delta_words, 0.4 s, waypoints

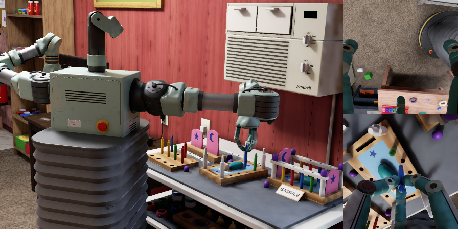R 318 528 1708, 0 100 0, -51 0 -86, 6, tips 0 -10 146, 10 6 146, -10 6 146. L -531 381 1968, 0 100 0, 97 0 -26, 142, tips 0 82 147, 71 -41 147, -71 -41 147. Base. Camera 669, 1 23 97, 100 -2 0

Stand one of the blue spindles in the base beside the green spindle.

R right 7 down 17 near 5 tipaway 0 close 6t500511495i484493491m514491491 L right 1 B500500500
